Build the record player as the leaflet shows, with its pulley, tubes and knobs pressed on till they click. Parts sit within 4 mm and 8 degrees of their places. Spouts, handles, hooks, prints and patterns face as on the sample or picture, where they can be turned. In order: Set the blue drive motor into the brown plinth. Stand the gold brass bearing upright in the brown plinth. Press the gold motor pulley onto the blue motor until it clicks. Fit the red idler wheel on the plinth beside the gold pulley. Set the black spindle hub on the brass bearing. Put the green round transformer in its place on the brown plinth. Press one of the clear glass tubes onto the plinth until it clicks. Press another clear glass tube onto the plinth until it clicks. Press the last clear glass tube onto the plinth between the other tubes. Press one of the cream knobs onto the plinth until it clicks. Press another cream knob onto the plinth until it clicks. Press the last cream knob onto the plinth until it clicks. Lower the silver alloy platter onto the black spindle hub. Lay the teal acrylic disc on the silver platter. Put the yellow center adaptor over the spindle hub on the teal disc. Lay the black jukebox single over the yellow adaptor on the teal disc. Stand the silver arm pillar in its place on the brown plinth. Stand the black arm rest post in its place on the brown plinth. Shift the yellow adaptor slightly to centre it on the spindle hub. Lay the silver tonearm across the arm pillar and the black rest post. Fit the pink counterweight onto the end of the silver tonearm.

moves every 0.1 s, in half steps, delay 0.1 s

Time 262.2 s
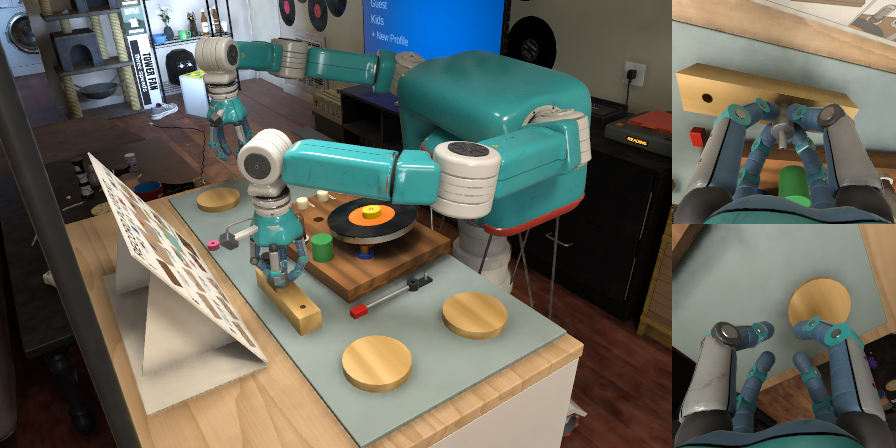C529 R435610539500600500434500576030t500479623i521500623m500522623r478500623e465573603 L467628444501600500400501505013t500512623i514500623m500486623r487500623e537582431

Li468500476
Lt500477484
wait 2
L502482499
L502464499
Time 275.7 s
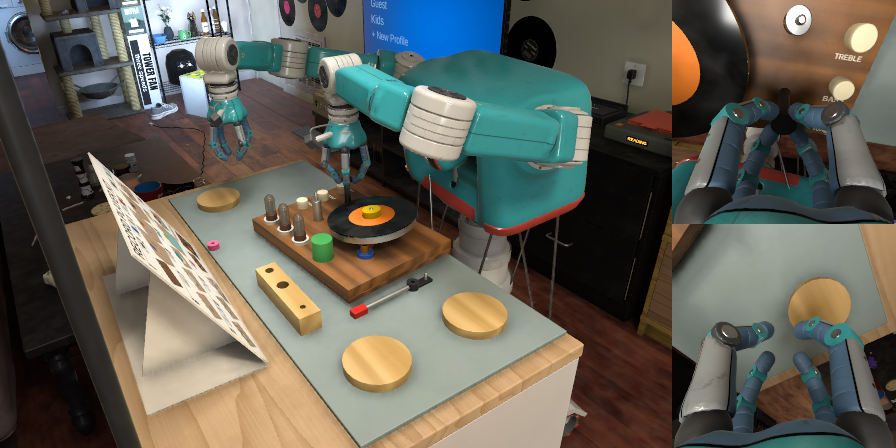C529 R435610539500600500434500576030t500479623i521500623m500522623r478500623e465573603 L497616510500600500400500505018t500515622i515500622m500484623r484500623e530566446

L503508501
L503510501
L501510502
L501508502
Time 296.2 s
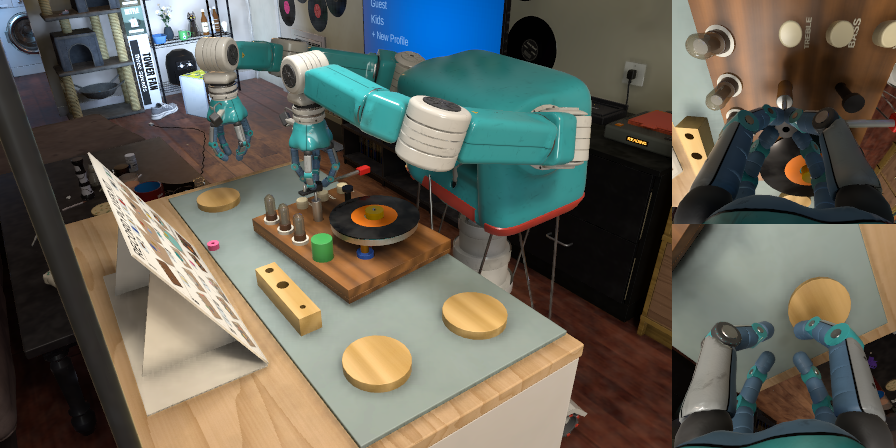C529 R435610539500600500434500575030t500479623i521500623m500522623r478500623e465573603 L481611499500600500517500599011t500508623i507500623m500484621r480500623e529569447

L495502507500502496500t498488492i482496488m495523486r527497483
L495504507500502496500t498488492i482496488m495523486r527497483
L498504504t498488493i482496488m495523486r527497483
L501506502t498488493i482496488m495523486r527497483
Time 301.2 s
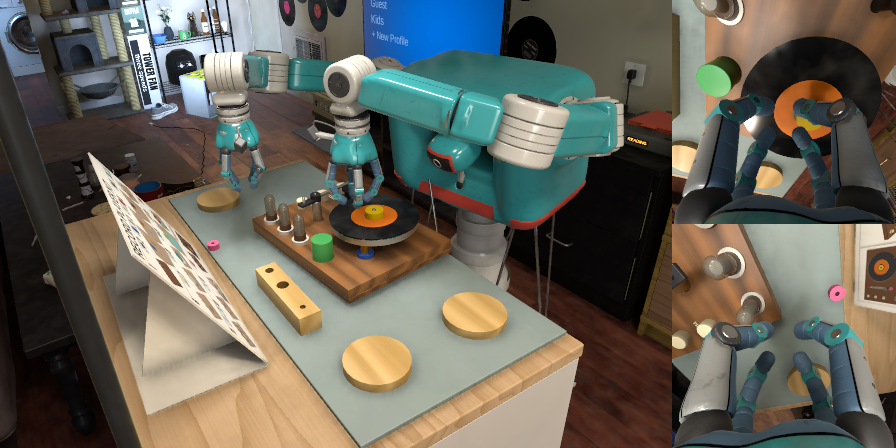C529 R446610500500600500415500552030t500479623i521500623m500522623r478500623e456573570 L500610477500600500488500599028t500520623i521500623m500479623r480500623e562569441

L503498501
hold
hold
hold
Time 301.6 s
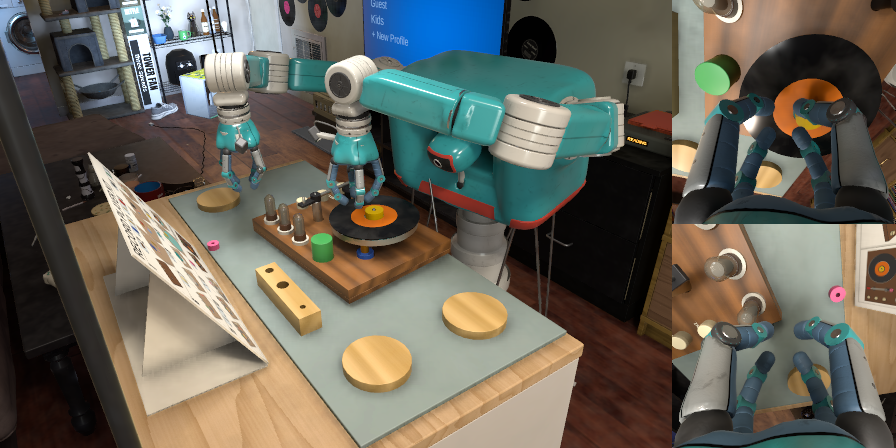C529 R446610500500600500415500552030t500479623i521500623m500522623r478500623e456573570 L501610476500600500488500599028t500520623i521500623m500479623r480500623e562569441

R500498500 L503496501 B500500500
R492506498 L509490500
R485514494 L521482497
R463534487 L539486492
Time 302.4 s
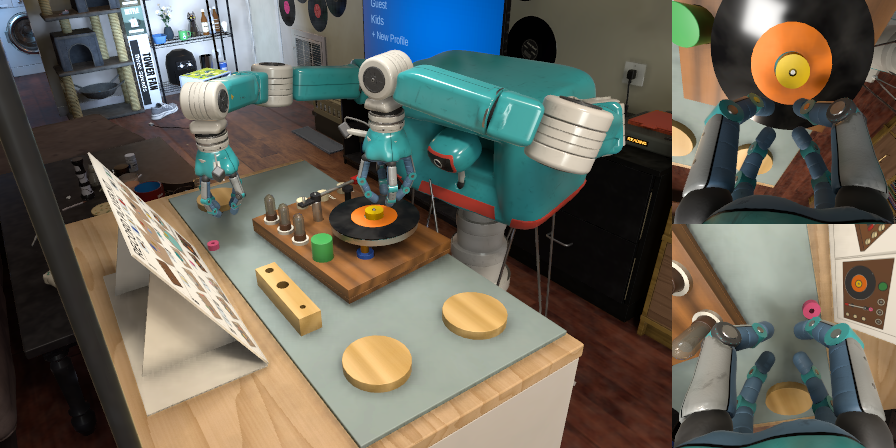C529 R432625494500600500415500552030t500479623i521500623m500522623r478500623e460580560 L519608472499600500488500599028t500520623i521500623m500479623r480500623e577568431

R467550486 L561504486
R482534492 L543502492
R495522496 L528500496
R501510497 L514498497
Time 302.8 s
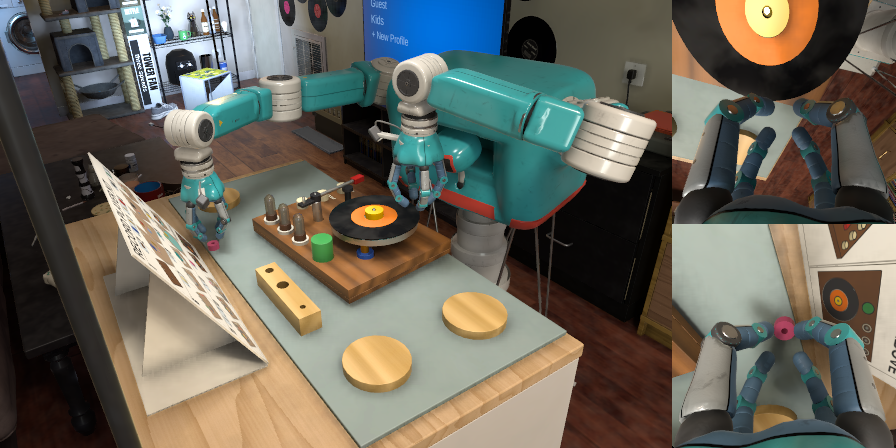C529 R427633492500600500415500552030t500479623i521500623m500522623r478500623e463584555 L528609470499600500488500599028t500520623i521500623m500479623r480500623e584569427

hold
hold
L501498502
R501498502
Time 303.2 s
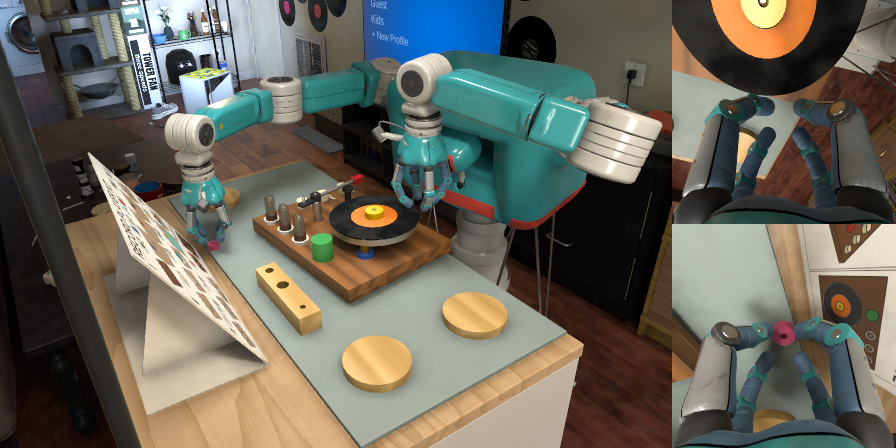C529 R427634492500600500415500552030t500479623i521500623m500522623r478500623e463585554 L529609469500600500488500599028t500520623i521500623m500479623r480500623e586569427

R503506501
R501516502
R501518502
R501516502
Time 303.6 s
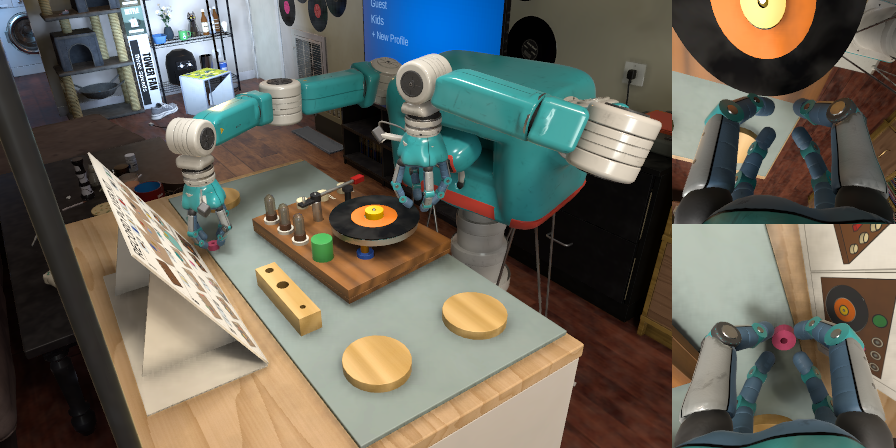C529 R427637491500600500415500552030t500479623i521500623m500522623r478500623e463587555 L529609469500600500488500599028t500520623i521500623m500479623r480500623e586569427

hold
hold
Rt500505500i495500500m500496500r505500500
Rt500506500r506500500
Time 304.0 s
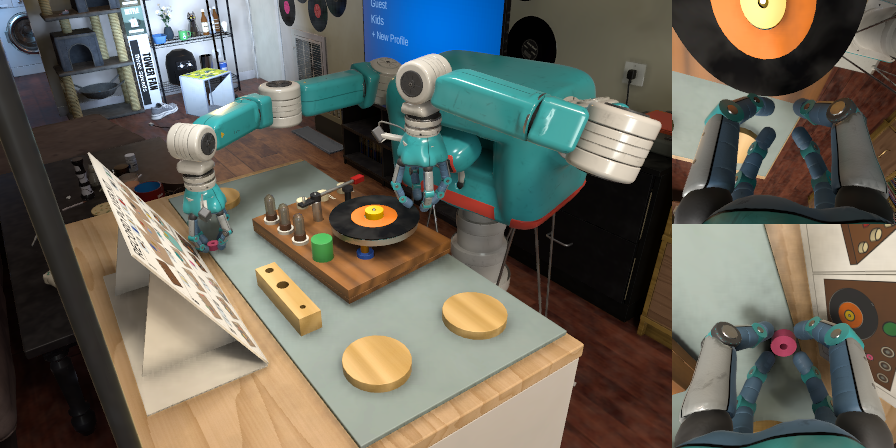C529 R427639492500600500415500552028t500480623i521500623m500521623r479500624e463587555 L529609469500600500488500599028t500520623i521500623m500479623r480500623e586569427

Rt500506500i494500500m500495501r506500500
R503498501t500506499i494500499m500495500r506500499
Rt500504500i494500500m500495500
Rt500503498i495500497m500495497r506500497
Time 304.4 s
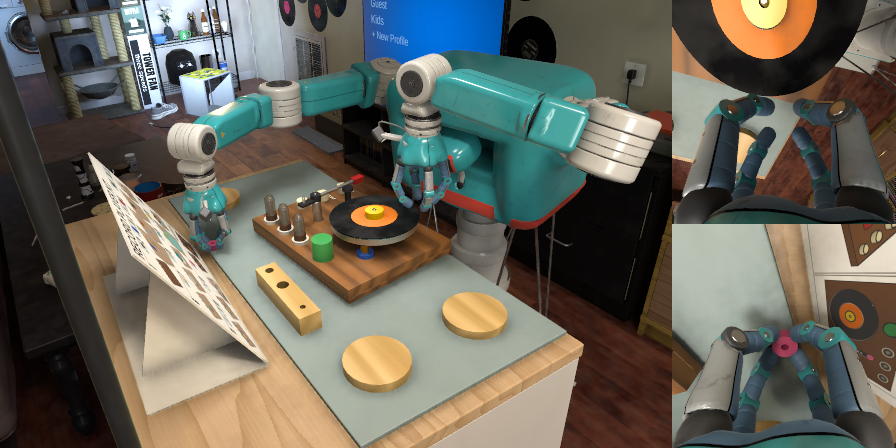C529 R427639491500600500415500552019t500485624i516500624m500517624r484500624e463587555 L529609469500600500488500599028t500520623i521500623m500479623r480500623e586569427

Rt500507496i489500494m500489494r512500494
Rt500511493i483500490m500483490r518500490
Rt500512494
Rt500511494m500484492
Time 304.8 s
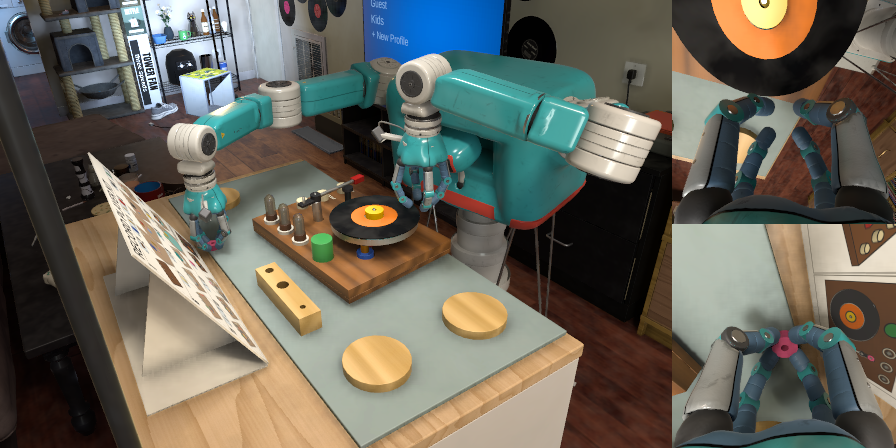C529 R427639492500600500415500552017t500486623i515500623m500516623r485500623e463587555 L529609469500600500488500599028t500520623i521500623m500479623r480500623e586569427

R500496500
hold
hold
R501482502
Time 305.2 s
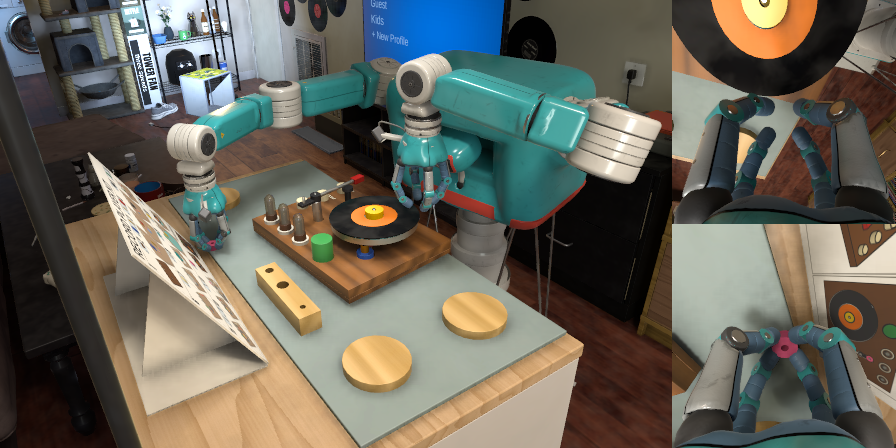C529 R427639491500600500415500552017t500486623i515500623m500516623r485500623e463587555 L529609469500600500488500599028t500520623i521500623m500479623r480500623e586569427

R504462502
R515436503500498500500
R531416503500492500500
R556414505500486500500
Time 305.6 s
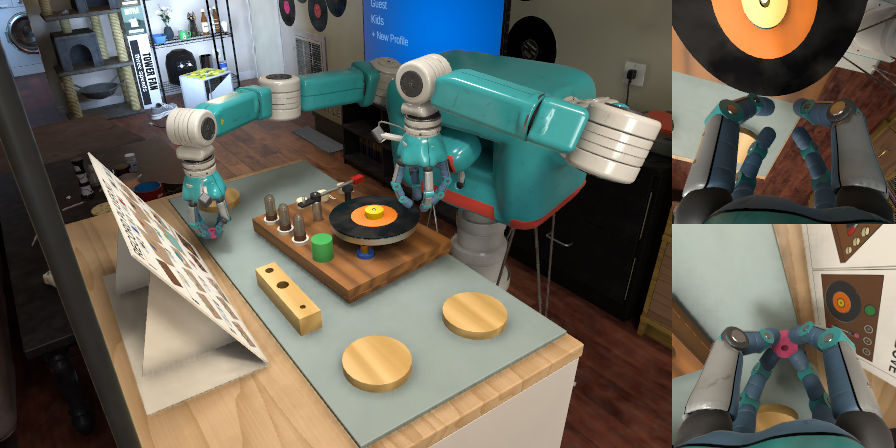C529 R429629492500600500414500551017t500486623i515500623m500516623r485500623e463584555 L529609469500600500488500599028t500520623i521500623m500479623r480500623e586569427

R576424508500482500500
R588436510500480500500
R596444508500478500500
R599450508500476500500
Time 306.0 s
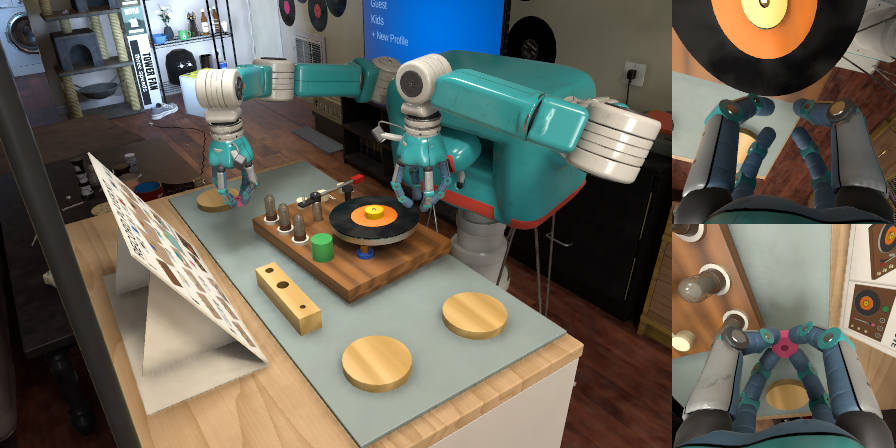C529 R446614493500600500408500538017t500486623i515500623m500516623r485500623e459575562 L529609469500600500488500599028t500520623i521500623m500479623r480500623e586569427

R598450507500476500500e505462513
R596458508500476500500e509460504
R589472507502478499500
R566504506501484497500
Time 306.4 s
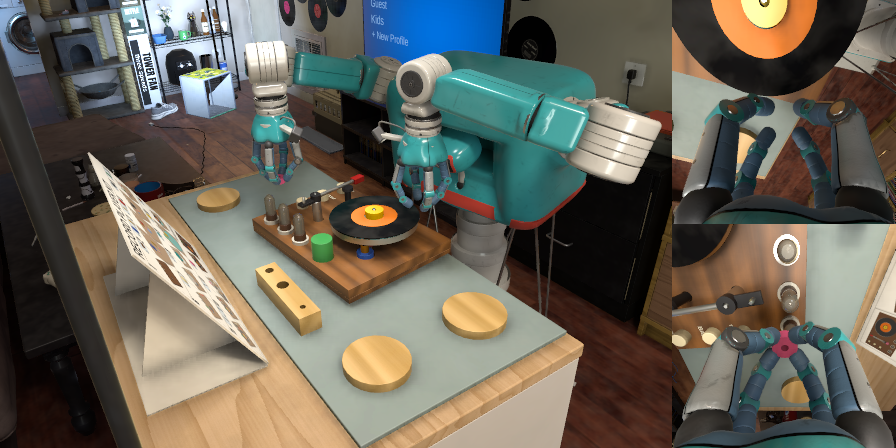C529 R469605494499600500402499519017t500486623i515500623m500516623r485500623e460567565 L529609469500600500488500599028t500520623i521500623m500479623r480500623e586569427

R541532504499490498500
R520536503
R507524501
R503512501
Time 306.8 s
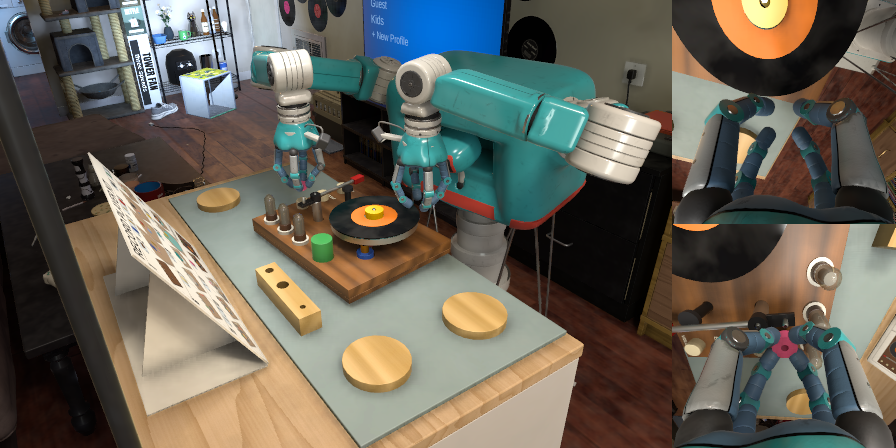C529 R475611495500600500401500515017t500486623i515500623m500516623r485500623e459570565 L529609469500600500488500599028t500520623i521500623m500479623r480500623e586569427

hold
hold
hold
R500498500502500499500
R502500499502500496500
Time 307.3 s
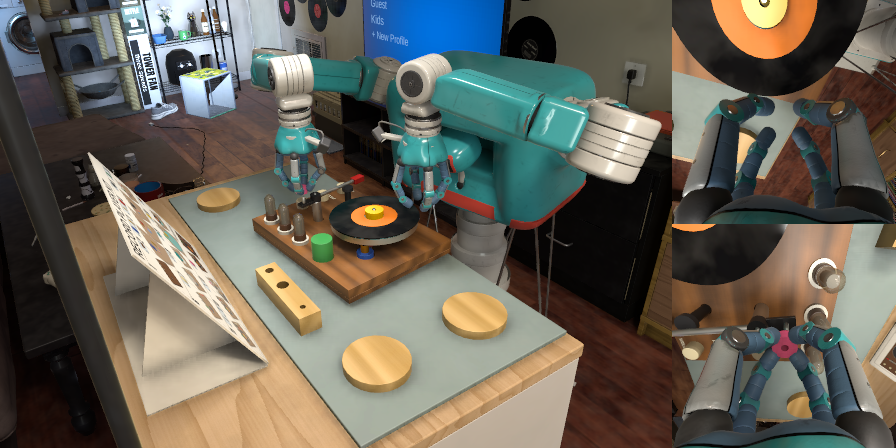C529 R475612495500600500401500515017t500486623i515500623m500516623r485500623e459571565 L529609469500600500488500599028t500520623i521500623m500479623r480500623e586569427

R502504499
R503506501
R503506501
R501506502
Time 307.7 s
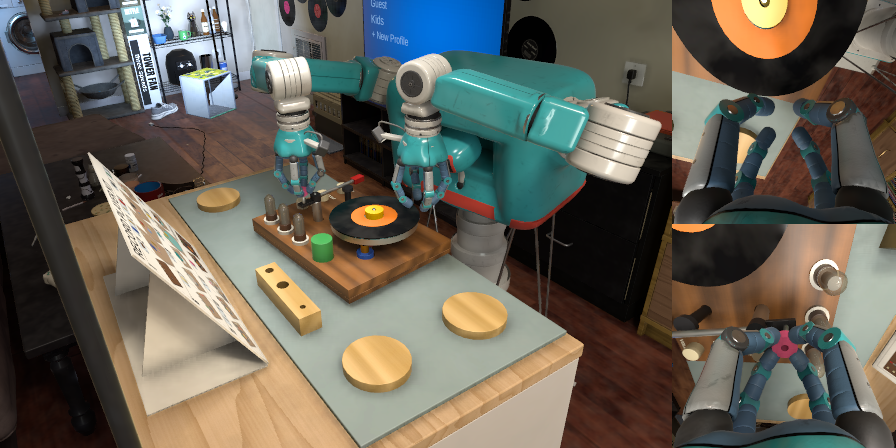C529 R475614495502600501401502515017t500486623i515500623m500516623r485500623e459572565 L529609469500600500488500599028t500520623i521500623m500479623r480500623e586569427

R501506502
R501506502
R501508502
R501510502
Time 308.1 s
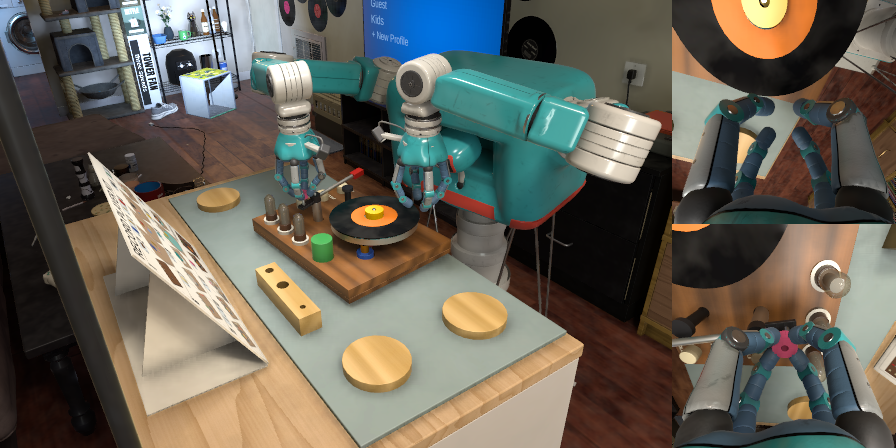C529 R475615495502600501401502515017t500486623i515500623m500516623r485500623e459573565 L529609469500600500488500599028t500520623i521500623m500479623r480500623e586569427

R501510502
R503512501
R501512502
R501496502
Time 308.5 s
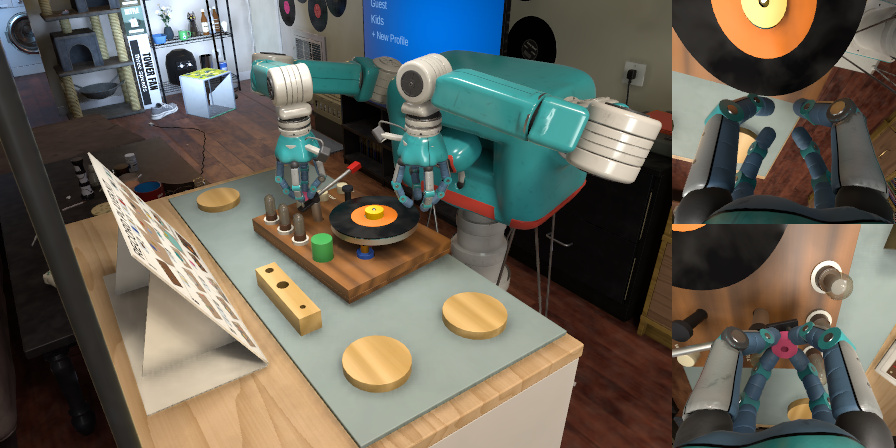C529 R475616495502600500401502515016t500486622i514500622m500516623r485500623e459573565 L529609469500600500488500599028t500520623i521500623m500479623r480500623e586569427

hold
hold
hold
hold
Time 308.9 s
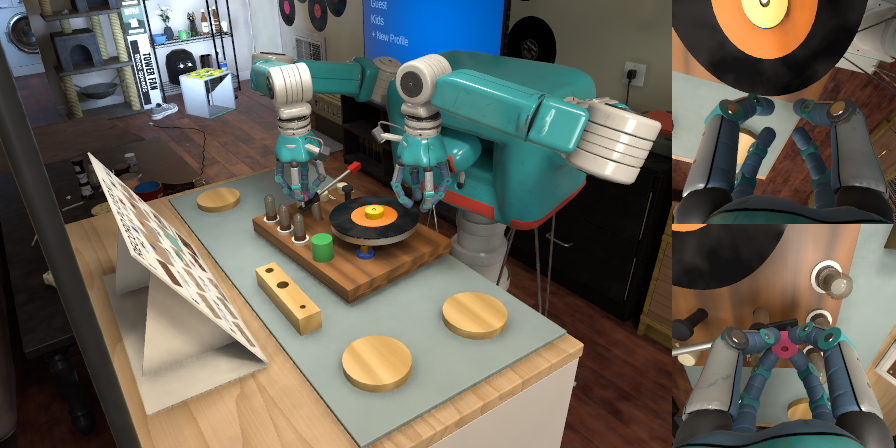C529 R475616495502600501401502515016t500486622i515500622m500516623r485500623e459573565 L529610469500600500488500599028t500520623i521500623m500479623r480500623e586569427

hold
R501502502
R501506502
R500508500
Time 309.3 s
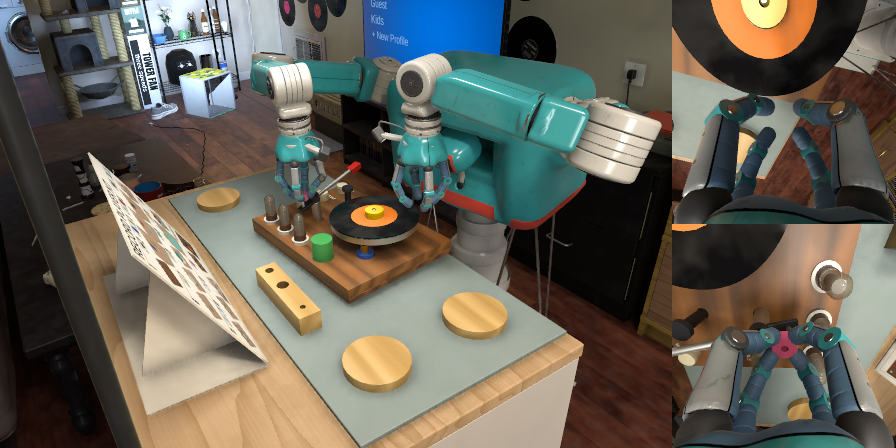C529 R475616495502600501401502515016t500486622i514500622m500516623r485500623e459573565 L529609469500600500488500599028t500520623i521500623m500479623r480500623e586569427

R500512500
R501514502
R501516502
R500518500
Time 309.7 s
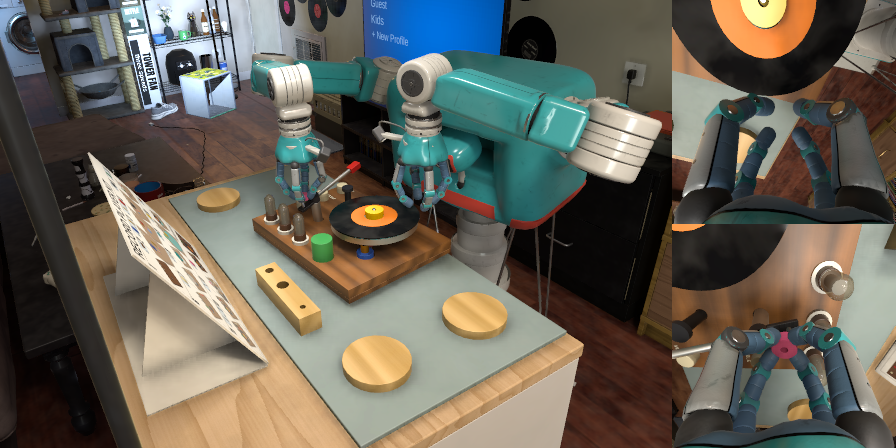C529 R475617495502600500401502515016t500487622i514500622m500516623r484500623e458574565 L529609470500600500488500599028t500520623i521500623m500479623r480500623e586569427

R500498500500500500500t500510495i486500494m499484492
R500496500502500499500i485500493
R500500500
hold
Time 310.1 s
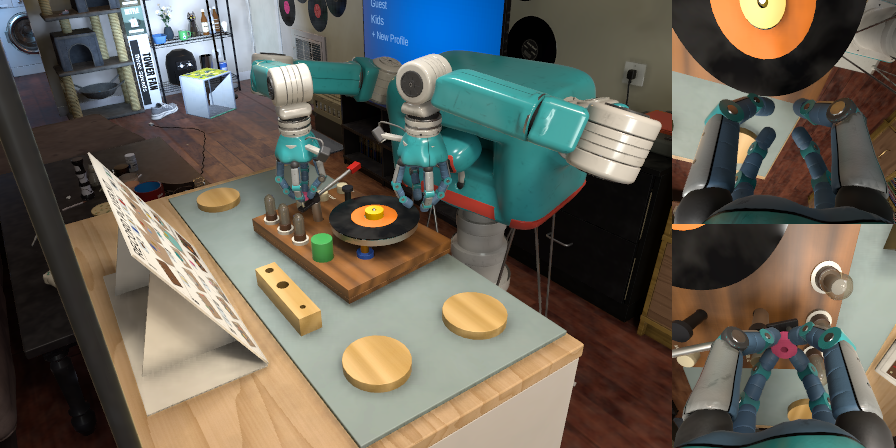C529 R475616495502600500401502515016t500486622i514500622m500516623r484500623e459573565 L529610469500600500488500599028t500520623i521500623m500479623r480500623e586569427

hold
hold
R501494502
R501486502
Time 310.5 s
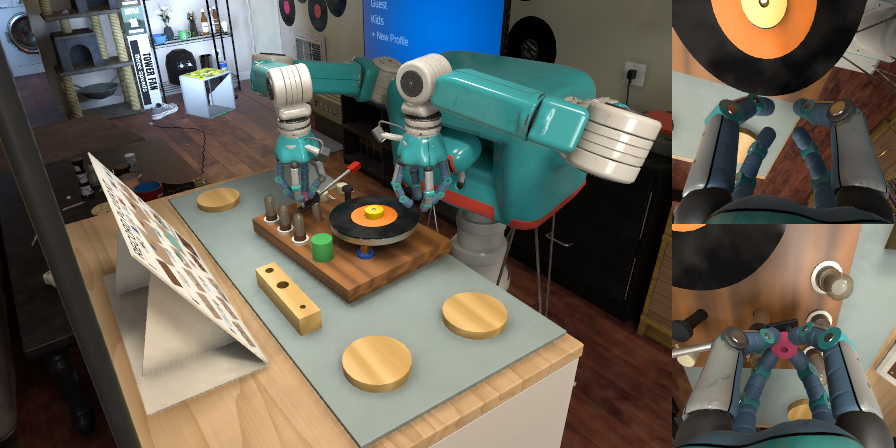C529 R475616495502600501401502515016t500486622i514500622m500516623r484500623e459573565 L529609469500600500488500599028t500520623i521500623m500479623r480500623e586569427

R501480502
R501480502
Ri483500491r517500492
hold
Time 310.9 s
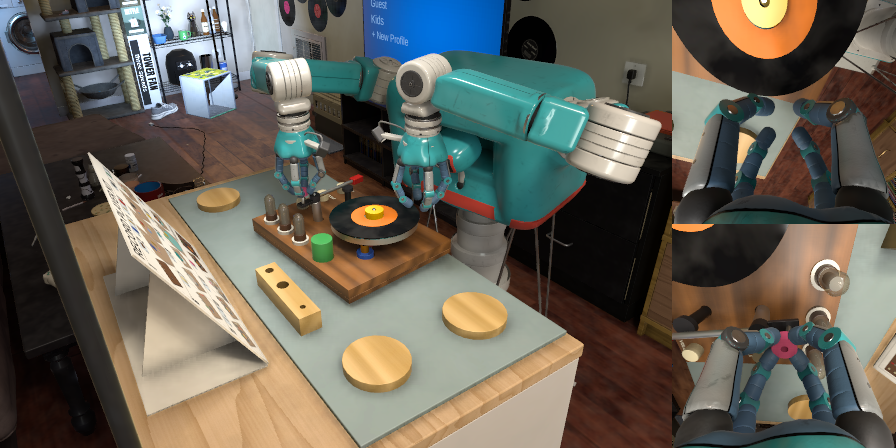C529 R475614495502600501401502515016t500486622i514500622m500516623r484500623e459572565 L529609469500600500488500599028t500520623i521500623m500479623r480500623e586569427

R503496501
hold
hold
hold
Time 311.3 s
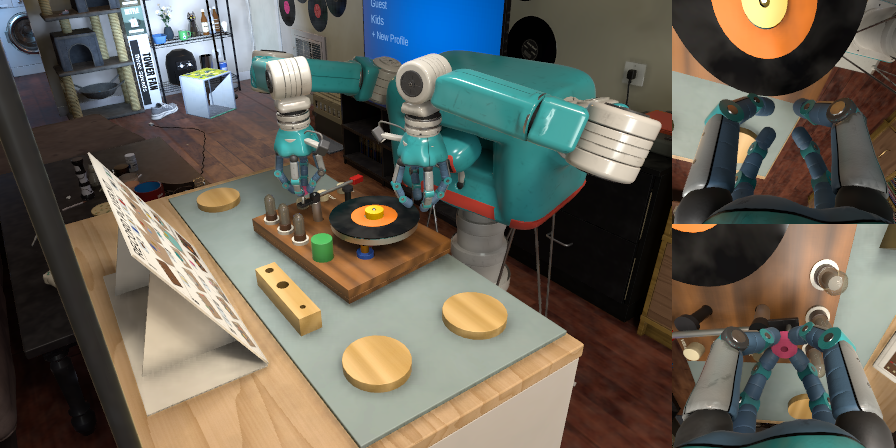C529 R475613495502600501401502515017t500486623i514500622m500516623r484500623e459572565 L529609469500600500488500599028t500520623i521500623m500479623r480500623e586569427

R502498499
R502502499
R503506501
R503510501
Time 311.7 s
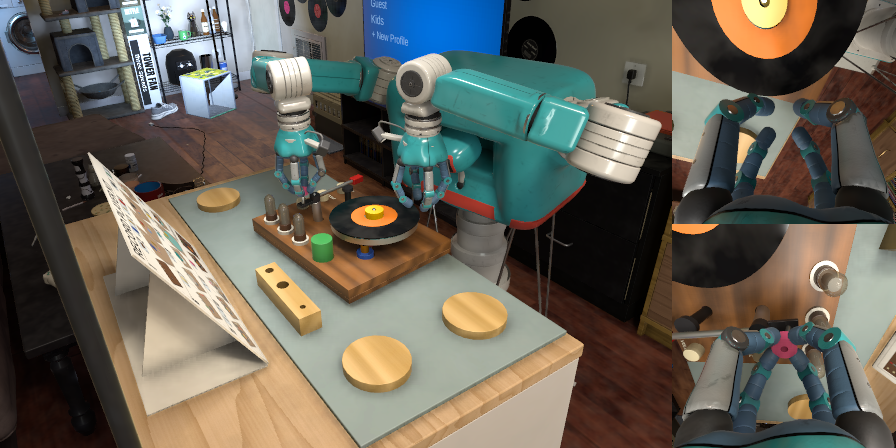C529 R475613494502600501401502515017t500486623i514500622m500516623r484500623e459572564 L529609469500600500488500599028t500520623i521500623m500479623r480500623e586569427

R501510502
R501508502
R501508502
R501510502m501485492r516500491
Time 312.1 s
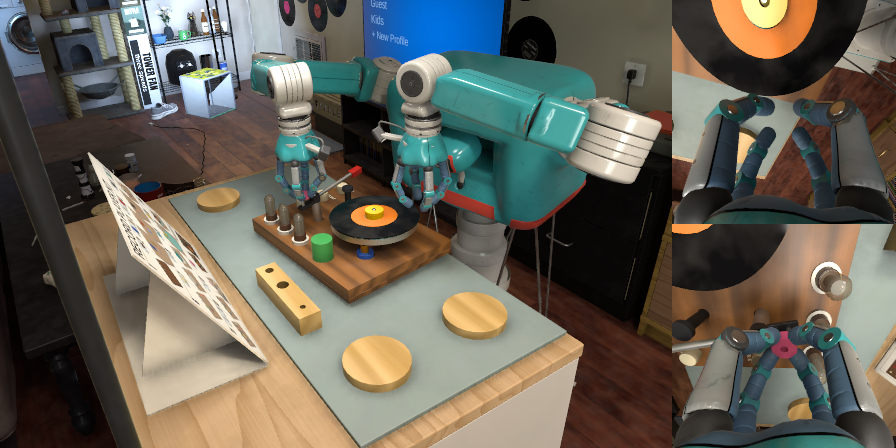C529 R475616494502600501401502515016t500486622i514500622m500516623r484500623e459573565 L529609469500600500488500599028t500520623i521500623m500479623r480500623e586569427

R501512502i483500490m501485492
Rm501485492
R500496500m501485493r517500491
Ri484500492m501485493
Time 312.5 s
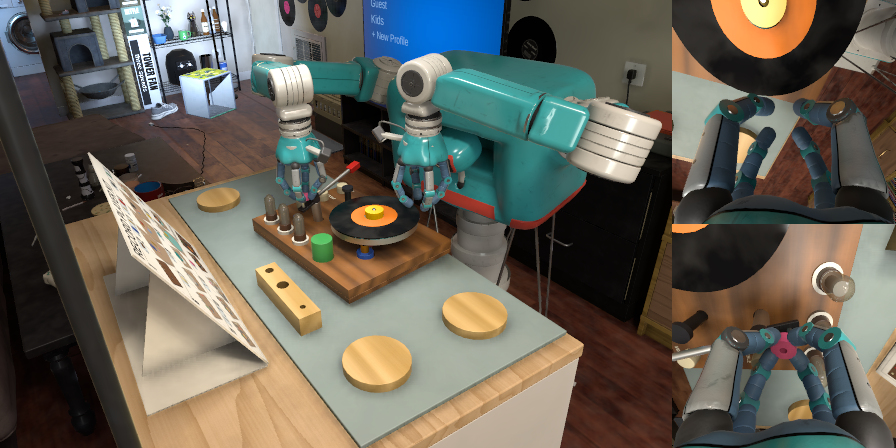C529 R475617495502600500401502515016t500486622i513500621m500516622r484500624e458574565 L529609469500600500488500599028t500520623i521500623m500479623r480500623e586569427

Rm501485493
Rm501485493
Rm501485492
Rm501484492
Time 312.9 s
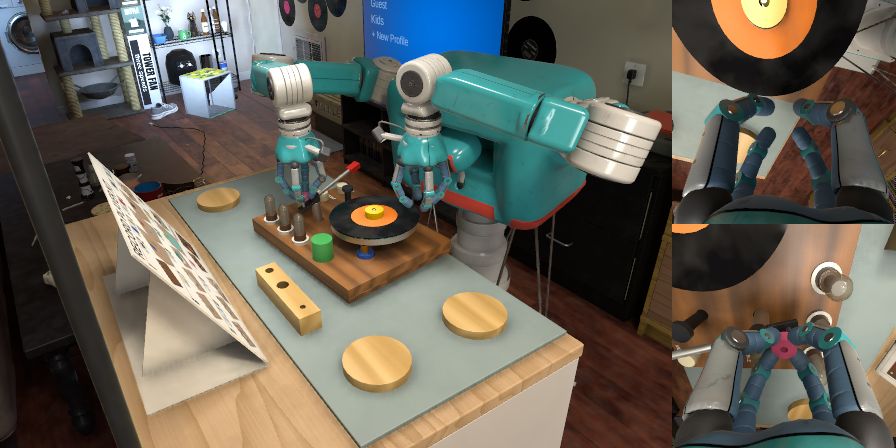C529 R475616494502600501401502515017t500486622i514500622m500516623r484500623e459573564 L529609469500600500488500599028t500520623i521500623m500479623r480500623e586569427

R501500502m501484492
R501504502m501485492
R501506502m501485493
R501510502m501485493
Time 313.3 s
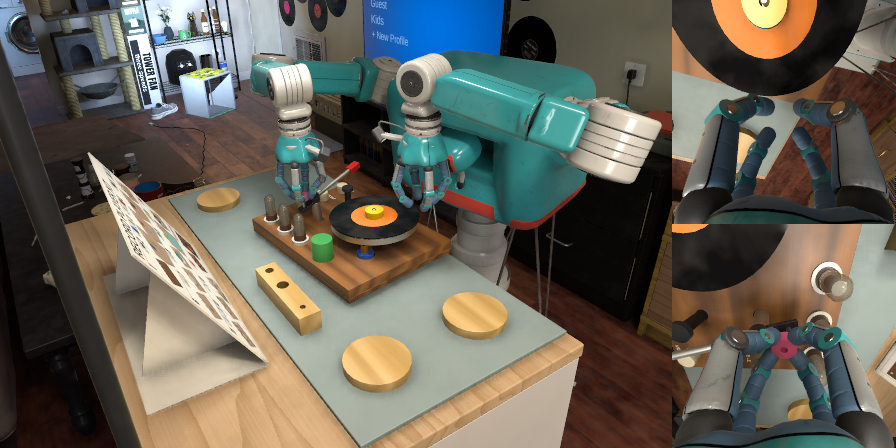C529 R475616494502600501401502515016t500486622i514500622m500516623r484500623e459574565 L529609469500600500488500599028t500520623i521500623m500479623r480500623e586569427

R501512502m501485493
R501514502m501485493
R501516502m501485493
Rm501485493
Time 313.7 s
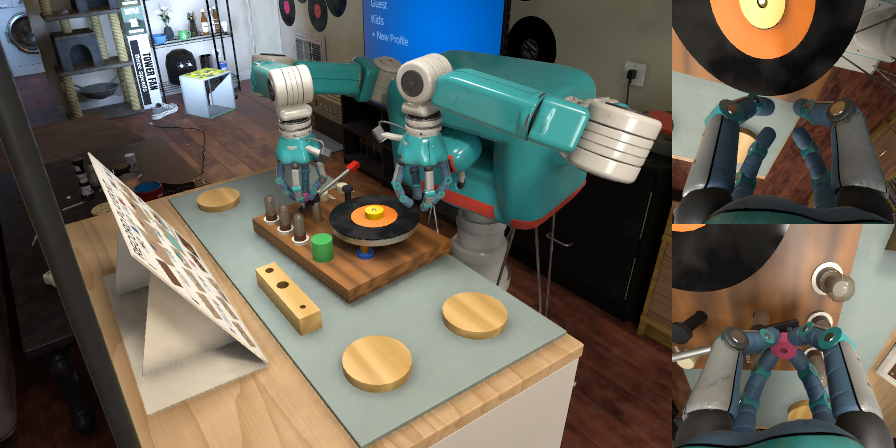C529 R475617494502600500401502515016t500486622i513500621m500516622r484500623e458574565 L529609469500600500488500599028t500520623i521500623m500479623r480500623e586569427

Rm501485493
Rm501485493
Rm501485493
Rm501485493
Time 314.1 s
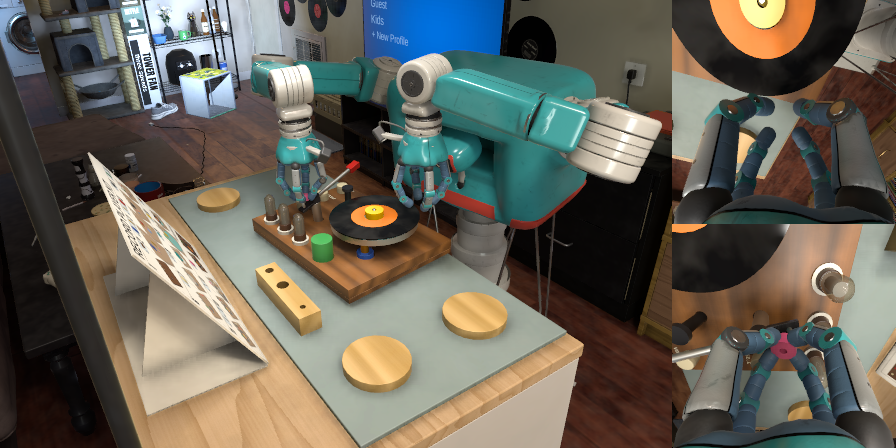C529 R475617494502600499401502515016t500487622i513500621m500516622r484500624e458574565 L529609469500600500488500599028t500520623i521500623m500479623r480500623e586569427

R501512502m501485493
R501504502m501485493
R501496502m501485493
R501488502m501485493
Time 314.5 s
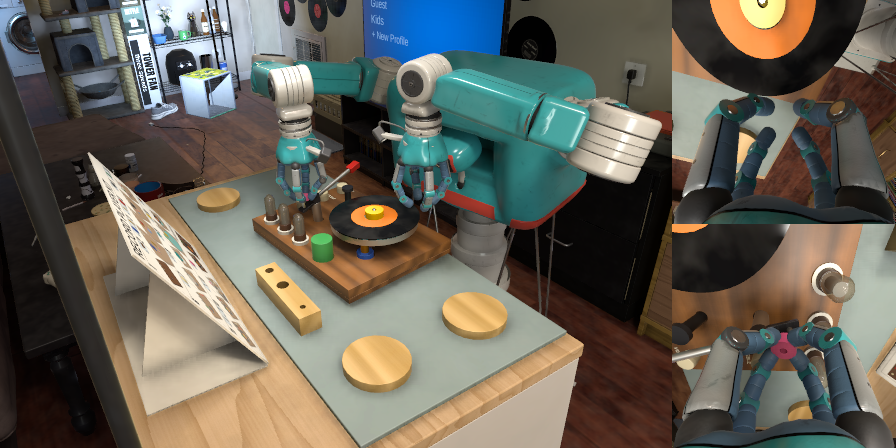C529 R475617494502600500401502515016t500487622i513500621m500516623r484500624e458574565 L529609469500600500488500599028t500520623i521500623m500479623r480500623e586569427

R501486502m501485493
R501488502m501484492
Rm501484492
Rm501485492
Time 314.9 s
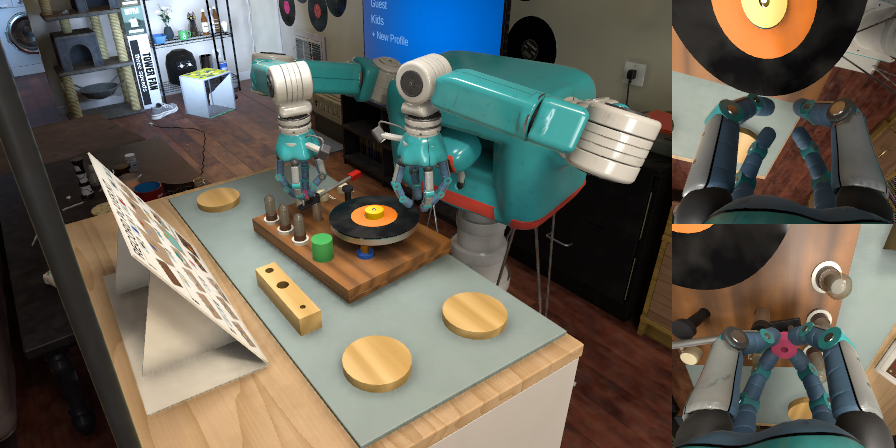C529 R475615495502600501401502515017t500486622i514500622m500516623r484500623e459573565 L529609469500600500488500599028t500520623i521500623m500479623r480500623e586569427

Rm501485492
Rm501485492
R498498501m501485493
R498500501m501485493
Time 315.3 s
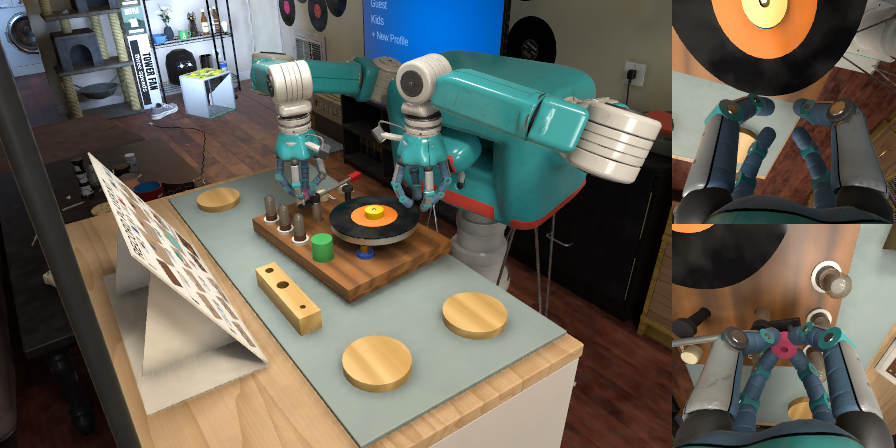C529 R475615495502600501401502515017t500486622i514500622m500516623r484500623e459573565 L529609469500600500488500599028t500520623i521500623m500479623r480500623e586569427

R499504503m502485492
R501506502i483500490m502485492
R501508502m502485492
R501508502m502485493
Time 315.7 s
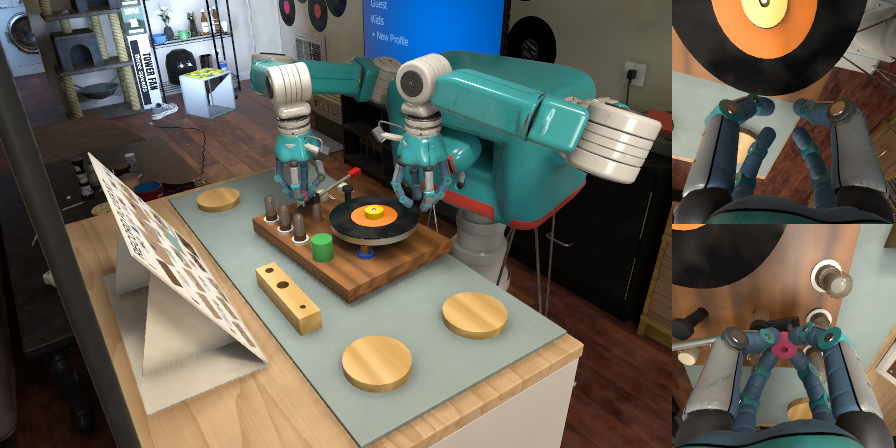C529 R475616495502600501401502515016t500486622i514500622m500516623r484500623e459573565 L529609469500600500488500599028t500520623i521500623m500479623r480500623e586569427

R501510502m502485493
R501510502i483500491m502485493
Rm502485493
R500498500m502485493
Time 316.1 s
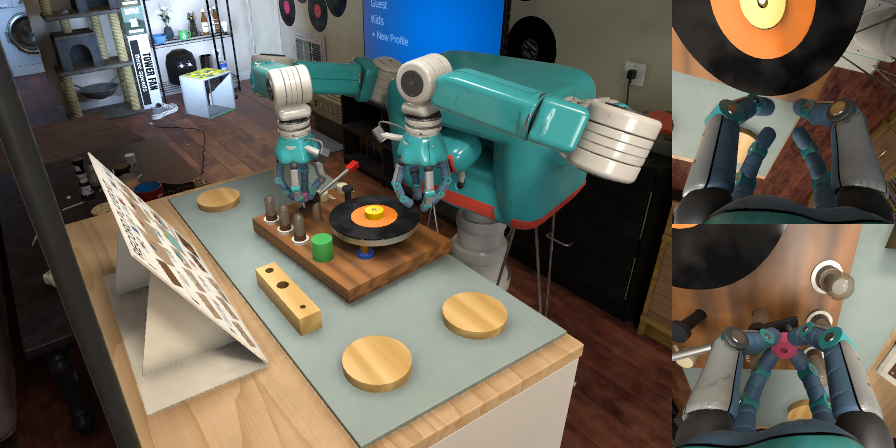C529 R475617495502600500401502515016t500487622i514500621m500516623r484500623e458574565 L529609469500600500488500599028t500520623i521500623m500479623r480500623e586569427

Rm502485493
Rm502485493
Rm502485492
Rm502485492
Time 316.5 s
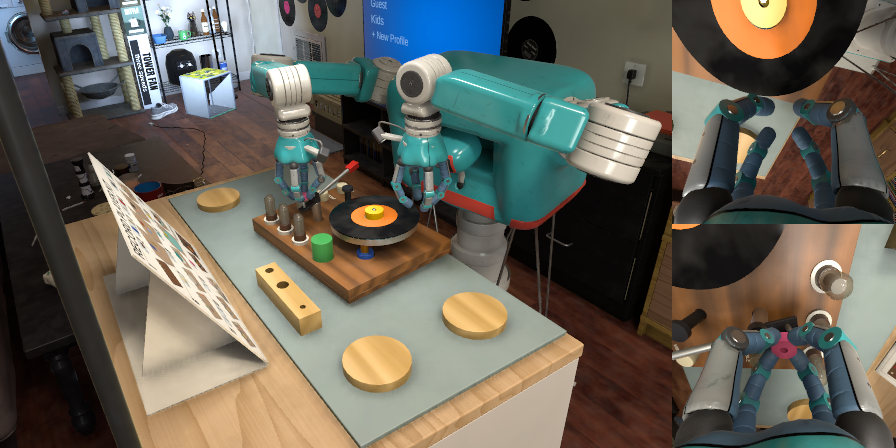C529 R474617495502600500401502515016t500486622i514500621m500516623r484500623e458574565 L529609469500600500488500599028t500520623i521500623m500479623r480500623e586569427

Rm502485492
R501502502m502485493
R501506502m502485493
R501510502m502485493
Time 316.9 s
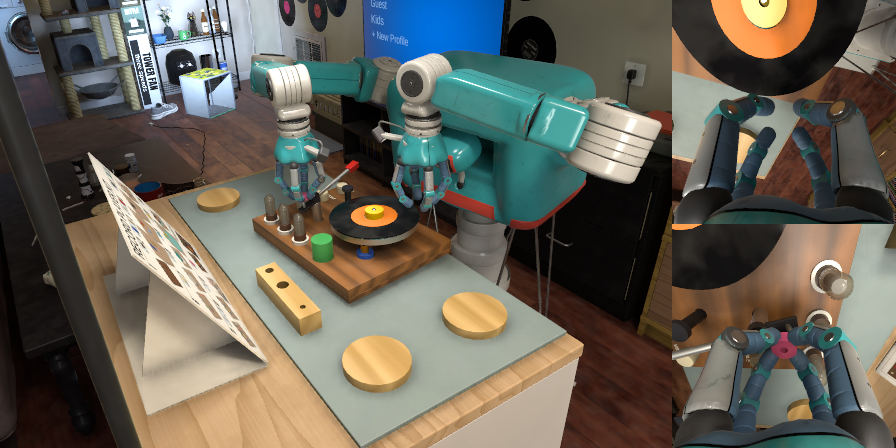C529 R475617495502600500401502515016t500487622i514500621m500516623r484500623e458574565 L529609469500600500488500599028t500520623i521500623m500479623r480500623e586569427

R501514502m502485493
R501516502m502485493
R501516502m502485493
Ri484500492m502485492
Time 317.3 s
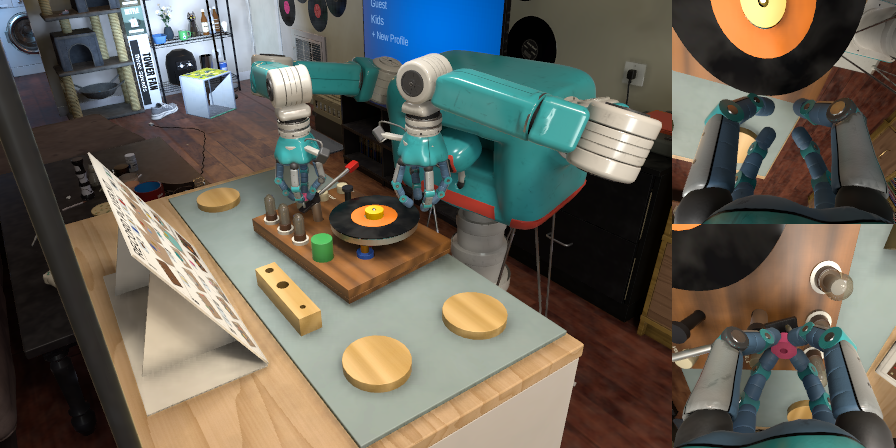C529 R475617494502600499401502515016t500487622i514500621m500516623r484500623e458574565 L529609469500600500488500599028t500520623i521500623m500479623r480500623e586569427

Rm502485493
Rm502485493
R501510502m502485493
R502502503m502485493
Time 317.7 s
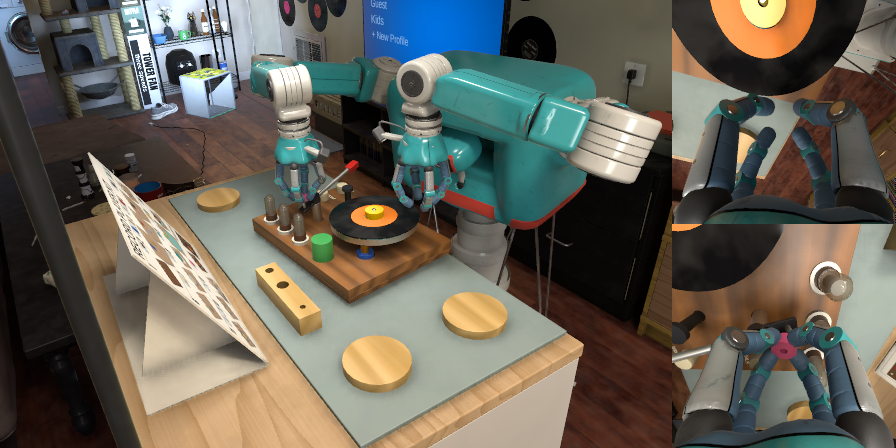C529 R475617494502600499401502515016t500487622i514500621m500516623r484500623e458574565 L529609469500600500488500599028t500520623i521500623m500479623r480500623e586569427

R502494503m502485493
R501488502m502485493
R501484502m502484492
Rm502484492
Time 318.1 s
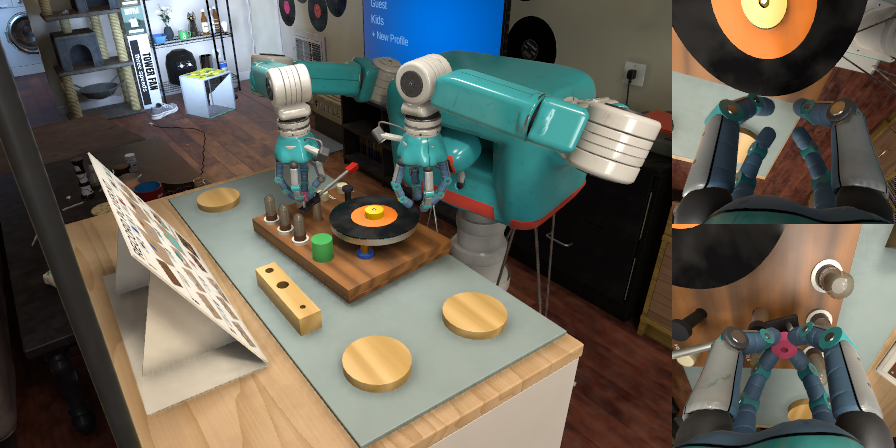C529 R474616495502600501401502515017t500487622i514500622m500516623r484500623e459573565 L529609469500600500488500599028t500520623i521500623m500479623r480500623e586569427

Rm502484492
Rm502484492
Rm502484492
R502498499503500501500m502484492
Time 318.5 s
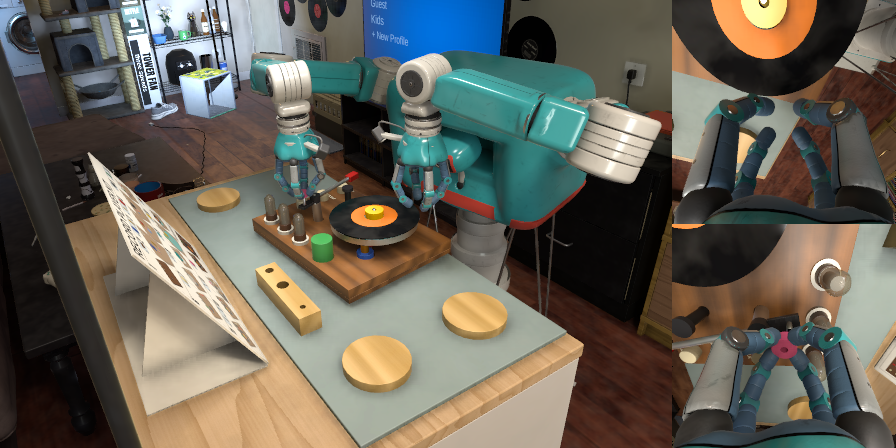C529 R475615495502600501401502515017t500486622i514500622m500516623r484500623e459573565 L529609469500600500488500599028t500520623i521500623m500479623r480500623e586569427

R502498496507500501500m502484492
R504498495512500500500m502484492
R505496497513500502500m502484492e517490477
R503498498510498501500m502484492e514486485
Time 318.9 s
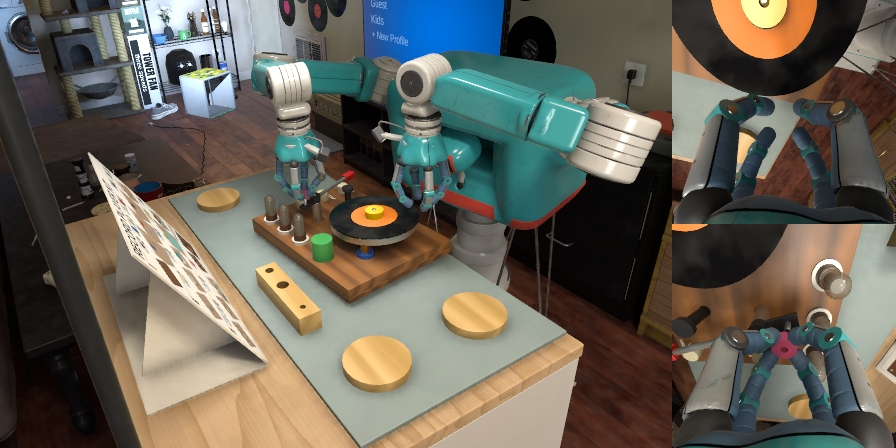C529 R475615494502600506401501515017t500486622i514500622m500516623r484500623e460573562 L529609469500600500488500599028t500520623i521500623m500479623r480500623e586569427

R502504499m502484492
R500510500i483500491m502484492e501496502
R501508502m502484492
R504506502m502484492
